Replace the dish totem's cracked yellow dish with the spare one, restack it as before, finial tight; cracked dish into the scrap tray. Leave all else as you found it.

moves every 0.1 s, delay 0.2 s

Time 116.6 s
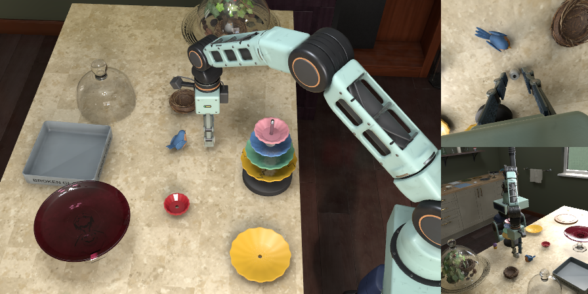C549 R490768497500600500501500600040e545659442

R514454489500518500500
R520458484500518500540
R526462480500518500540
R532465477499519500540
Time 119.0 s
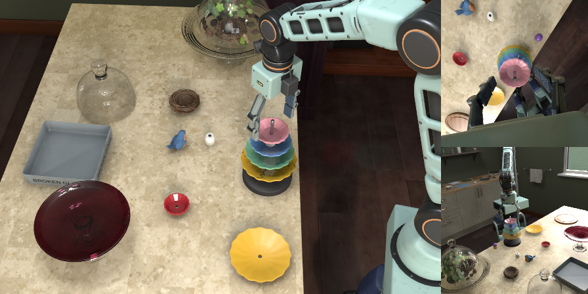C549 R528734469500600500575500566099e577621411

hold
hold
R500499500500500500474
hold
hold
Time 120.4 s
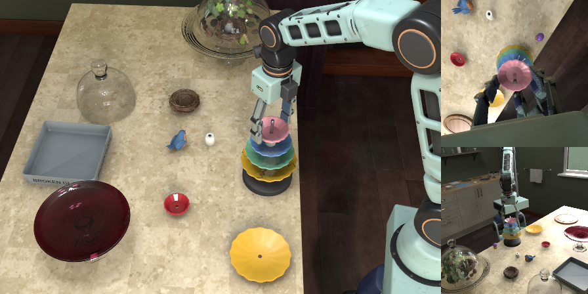C549 R528732469500600500575500566079e578620410

R499454499
R497453498
R493460493
R488471489
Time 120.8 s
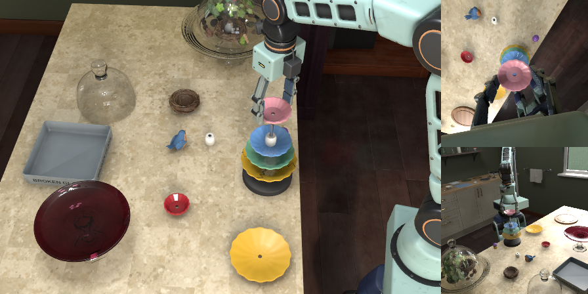C549 R527711468500600500575500566079e584618406

R483488484
R478504479
R474520476
R473531474
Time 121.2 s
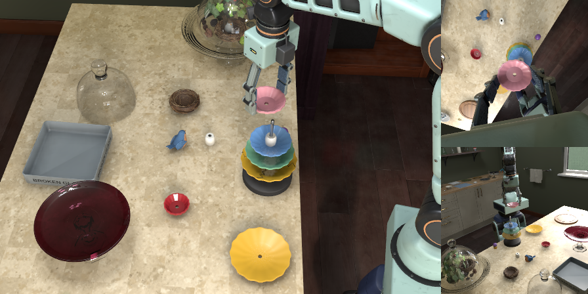C549 R519708460500600500575500566079e584617404

R474537474
R475540475
R477541477
R479543479
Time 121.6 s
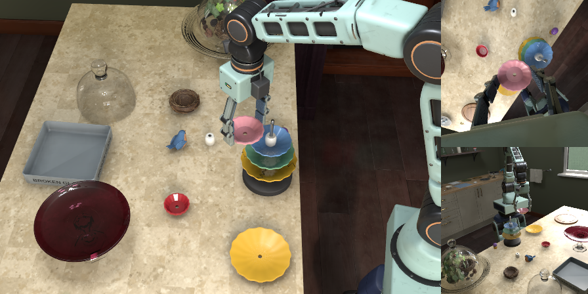C549 R509722450501600500575499566079e576620404

R482547482
R485549486
R488550489
R492550492
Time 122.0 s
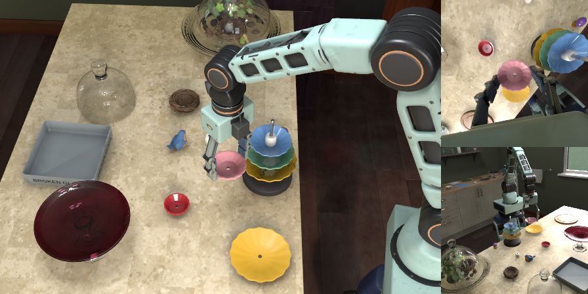C549 R501743442501600500575499566079e564625406

R495550495
R497548497
R500541499
R501533500
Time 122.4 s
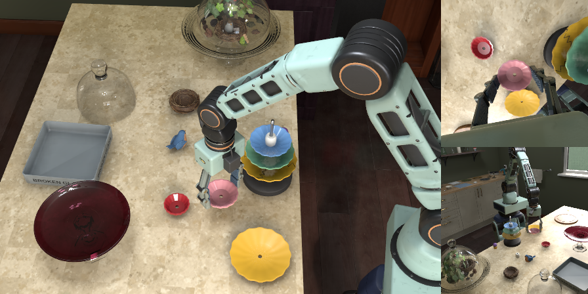C549 R498765440501600500575500566079e552633409

R500522500
R500514500
R500506500
hold
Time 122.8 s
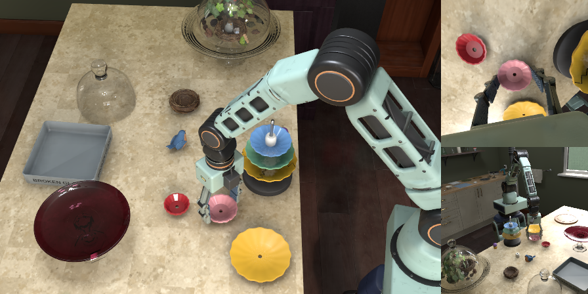C549 R498776440500600500575500566079e546638412

hold
R500500500
hold
hold
hold
R500500500500500500516
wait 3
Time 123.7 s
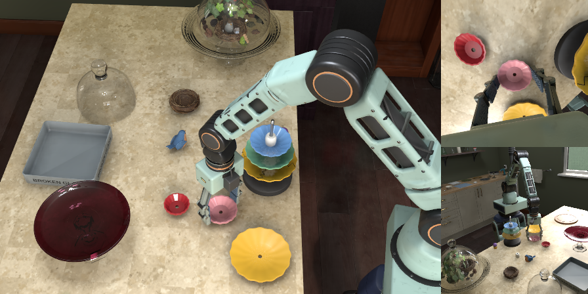C549 R498776440500600500575500566088e546638412

R500496500
R500487501
R501475501
R501461500
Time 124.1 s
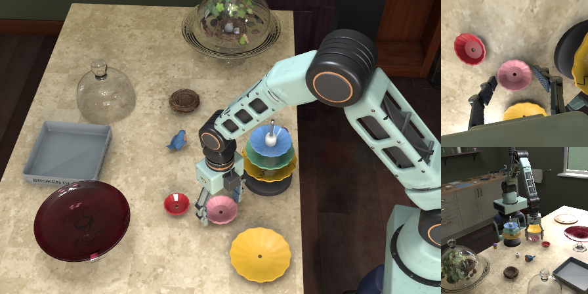C549 R498775440500600500575500566095e548637411

R502450501500500500460
R504447504500500500460
R507447508500500500460
R512449512500500499460
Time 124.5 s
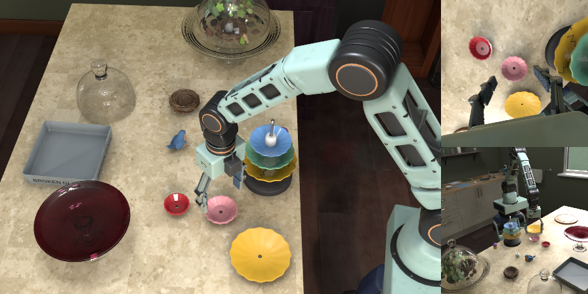C549 R499757440500600500575500566091e559628407

R518452517500500499470
R523456523
R527461528
R531467530
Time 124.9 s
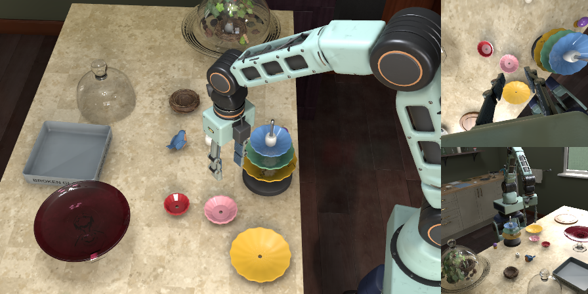C549 R505735446500600501575500566044e572621405

R533471531
R532475531
R528480529
R523490523
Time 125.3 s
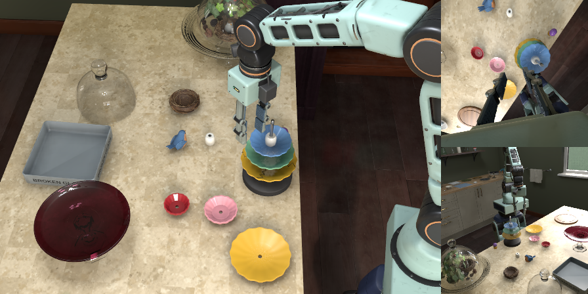C549 R519720460499600500575500566044e581618405

R516500515
R508509508
R503512504
R501508501
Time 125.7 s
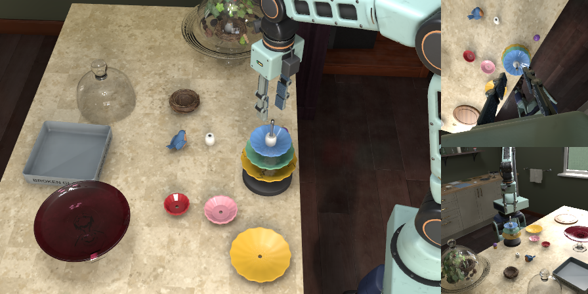C549 R528717469500600500575500566044e583618407

R500502500500500500500
hold
hold
R500508500
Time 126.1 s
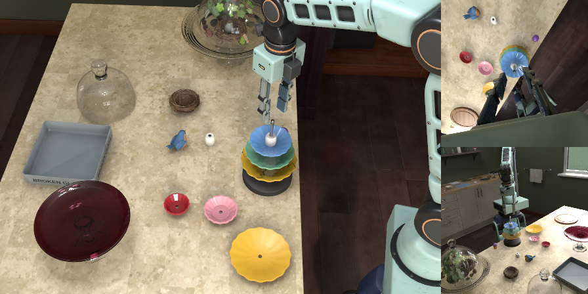C549 R528720469500600500575500566044e582618407

R500517500
R500527500
R500533500
R501533500
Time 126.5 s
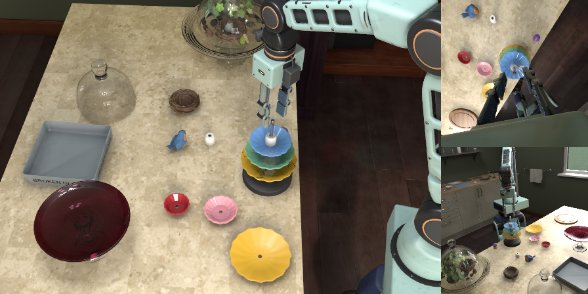C549 R528727469500600500575500566044e580619409

R501530500
R500522500
R500514500
R500506500
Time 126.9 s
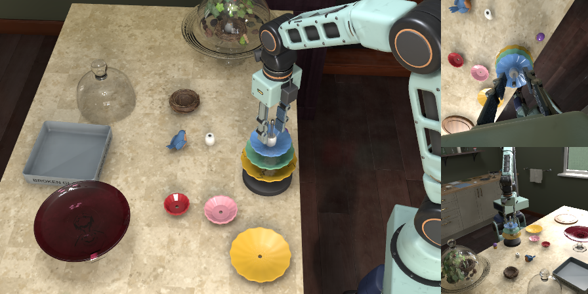C549 R528740469500600500575500566044e575622412

hold
hold
R500500500500500500476
hold
hold
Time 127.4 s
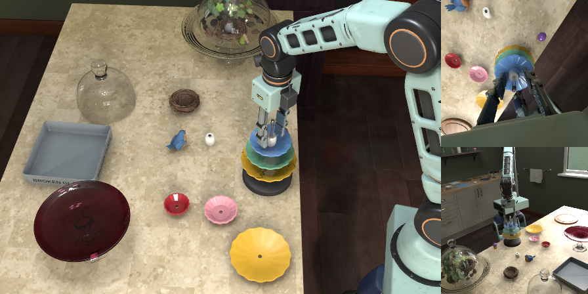C549 R528741469500600500575500566043e574622413

hold
R500500500
hold
hold
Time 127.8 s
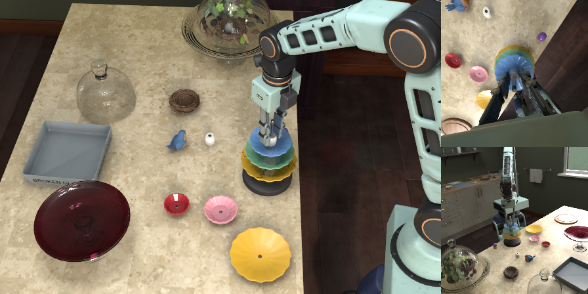C549 R528741469500600500575500566026e574622413

hold
R500491500
R500481500
R500469500
R500459500
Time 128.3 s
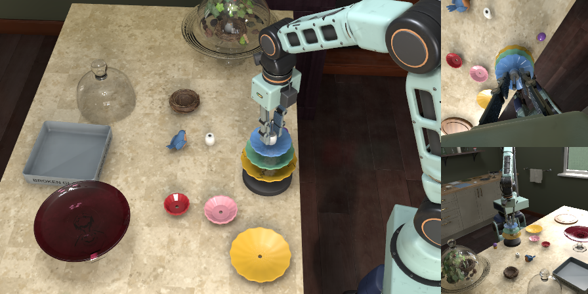C549 R528737469500600500575500566026e576621411

R500451500
R500448499
R498452497
R495459494
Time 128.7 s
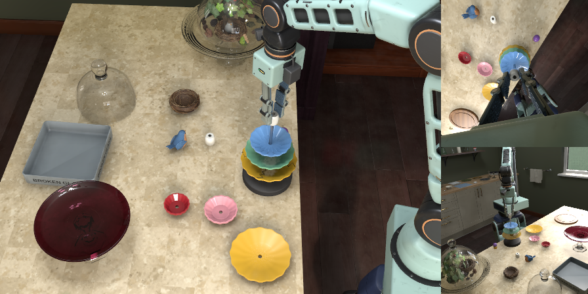C549 R528717469500600501575500566026e583618406

R491472488
R488487483
R484506477
R481522473
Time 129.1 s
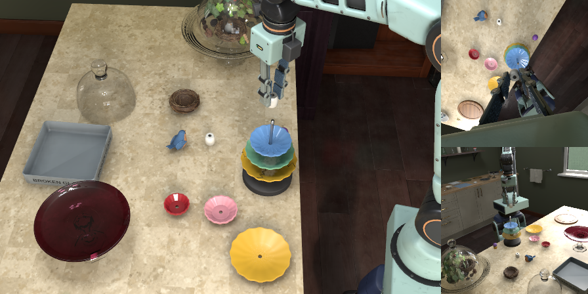C549 R524704463500600500575500566026e586617403

R481534472
R480540471
R480543471
R481543471
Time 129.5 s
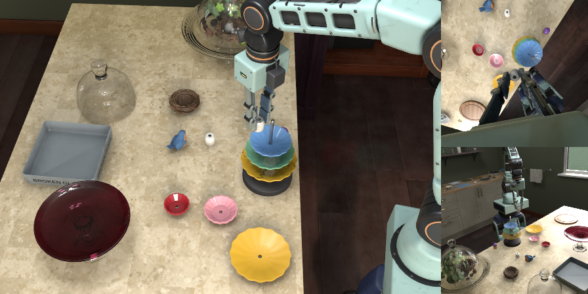C549 R517717452501600500575499566026e583617402

R482542472
R481542472
R481543471
R481543471
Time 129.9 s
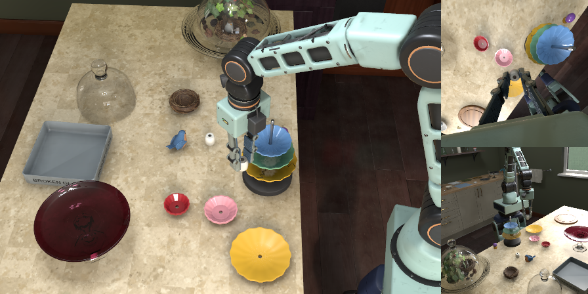C549 R508736439501600500575499566026e573620403

R481542472
R481541472
R482540473
R483539474
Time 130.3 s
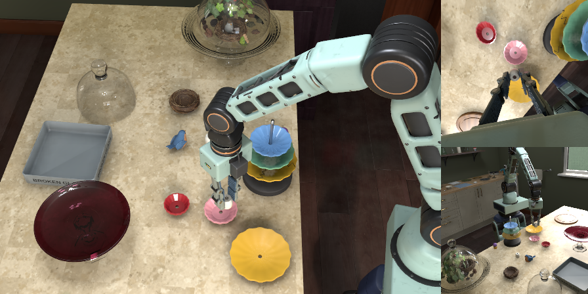C549 R500755427501600500575499566026e560626402

R485534478
R489528484
R495520492
R499514497
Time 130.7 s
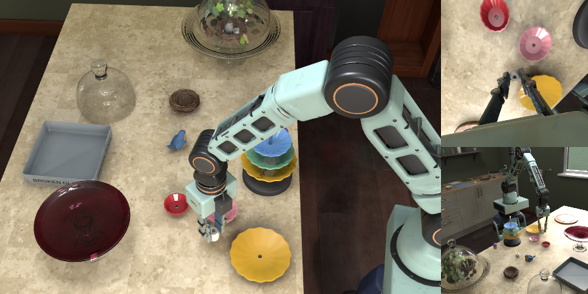C549 R494771417501600500575499566026e548634400

R500507500
hold
hold
R500500500500500500514
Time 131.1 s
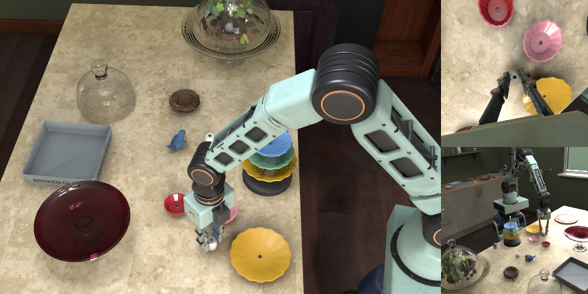C549 R493774416500600500575500566026e546636401

hold
hold
hold
R500499500
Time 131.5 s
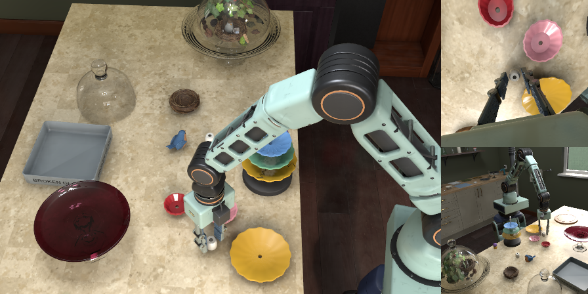C549 R493774416500600500575500566040e546636401

R500490500
R500478501
R502464503
R504454507
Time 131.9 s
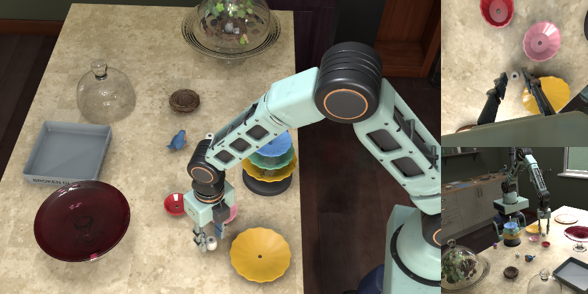C549 R493768416500600500575500566040e549634400

R509451513
R514453520500500500540
R518458527500500499540
R522463533500500499540
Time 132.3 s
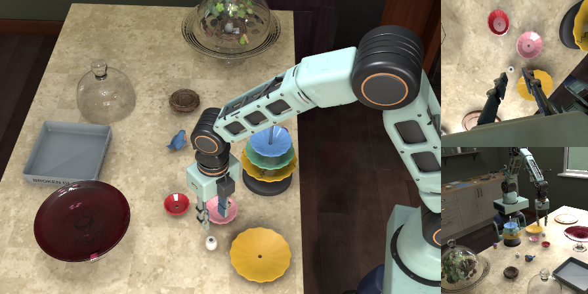C549 R497749422499600500575500566043e563625399

R524469536500500499540
R526473538500500499540
R526474540500500500538
R527473541
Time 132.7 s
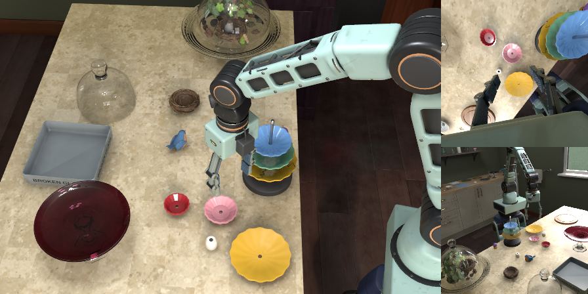C549 R507734437500600500575500566094e574620402

R527474539
R526474539500500499500
R524475538
R524478535
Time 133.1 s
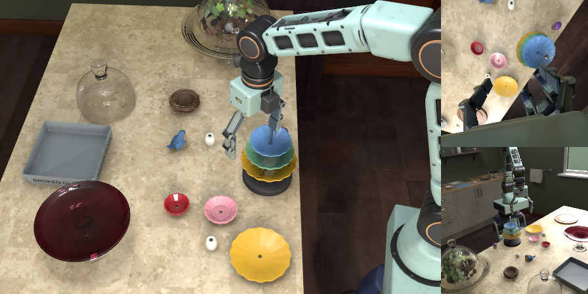C549 R519722455499600500575501566118e581618404

R519487528
R513496520
R507507512
R504512506
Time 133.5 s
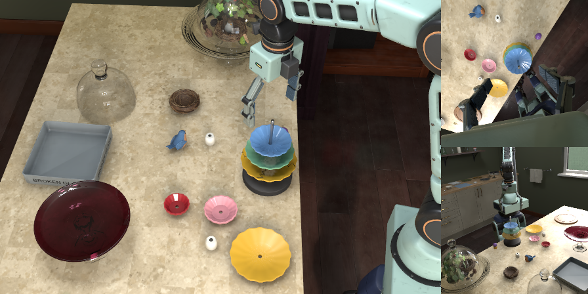C549 R527716468500600499575501566117e583618406

R501509502
R500503500
hold
hold
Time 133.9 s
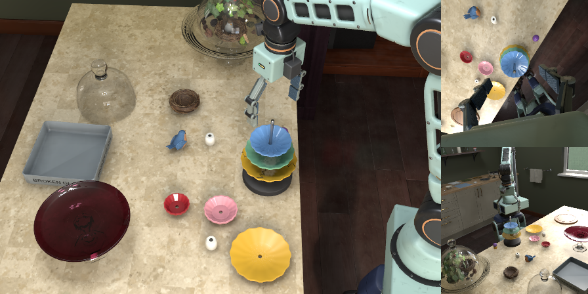C549 R528720469500600500575500566118e582618407

R500510500
R500521500
R500532500
R500539500
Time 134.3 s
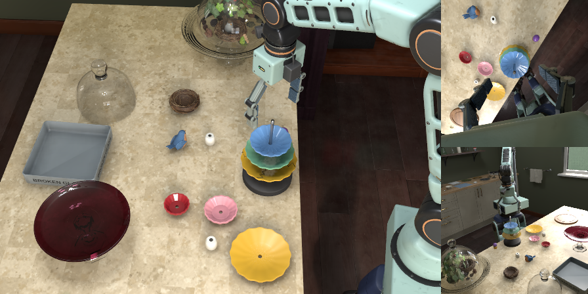C549 R528724469500600500575500566117e580619408

R500540500
R500537500
R501528500
R500518500
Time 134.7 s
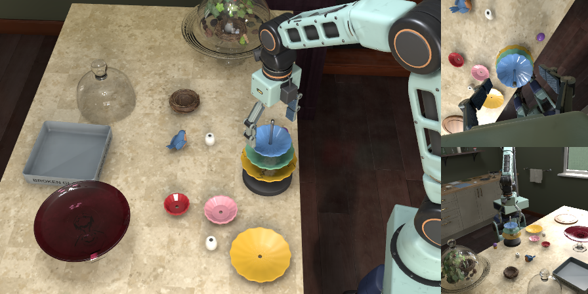C549 R528741469500600500575500566118e574622413

R500508500
hold
hold
R500499500500500500474
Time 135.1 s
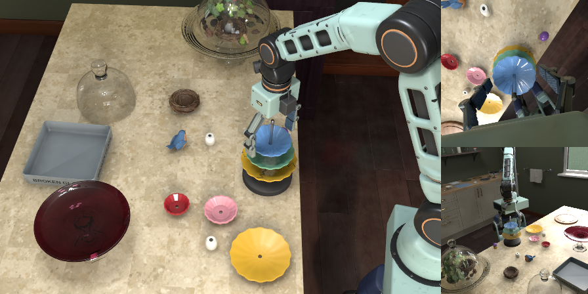C549 R528746469500600500575500566118e572623414

hold
hold
hold
R500500500
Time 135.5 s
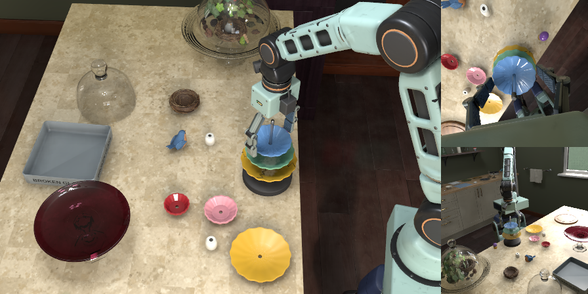C549 R528746469500600500575500566097e572623414

hold
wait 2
R500492500
R500482500
R500469500
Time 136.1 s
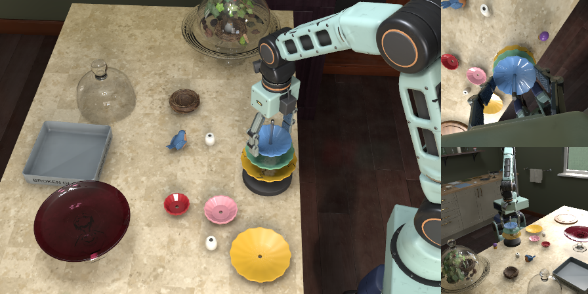C549 R528746469500600500575500566096e573623414

R500458500
R500450500
R500448500
R498451500
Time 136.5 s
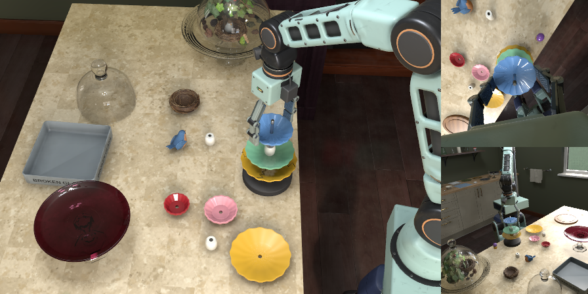C549 R528730469500600500575500566096e580619409

R495458500
R489471500
R483486500
R478507500
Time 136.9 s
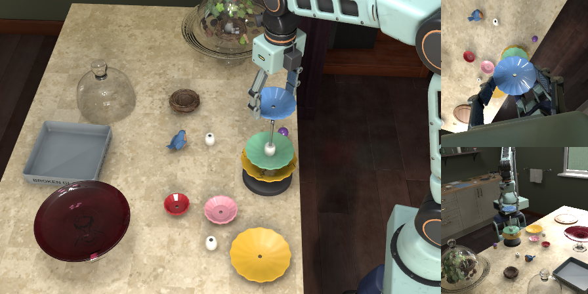C549 R526709469500600500575500566096e583618406

R475525501
R474539501
R474545500
R474547500
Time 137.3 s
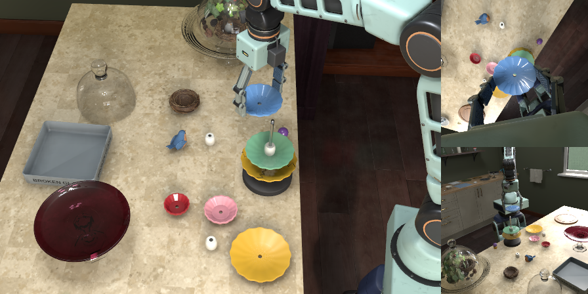C549 R517716469501600500575500566096e574622410

R474548500
R475548500
R474548500
R474548501501500501500
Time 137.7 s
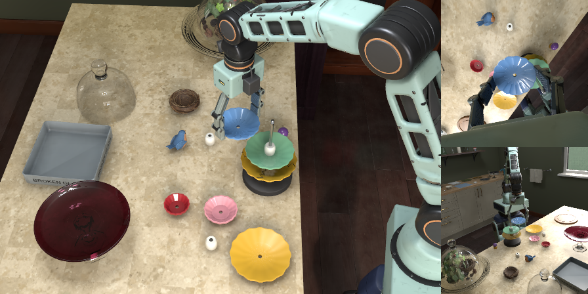C549 R505737469501600499575500566096e561630416

R475548501
R478547500
R482545500
R488540500
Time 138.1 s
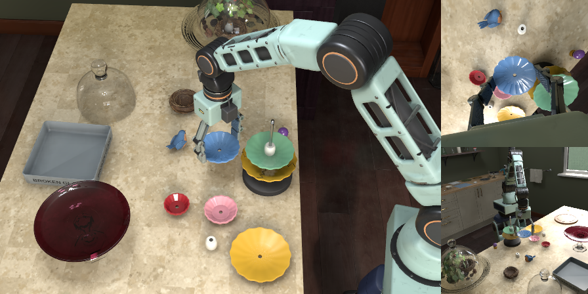C549 R493761469501600500575500566096e548641422

R494533500
R498524500
R500515500
R500507500
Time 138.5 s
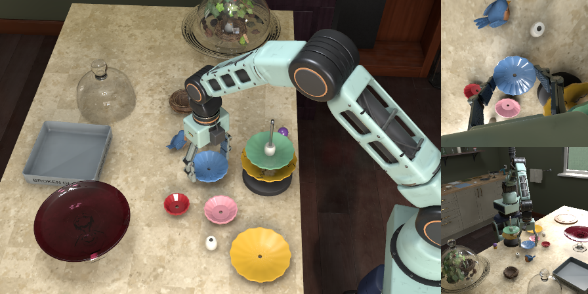C549 R490775469500600500575500566096e541650425

hold
hold
R500500500
hold
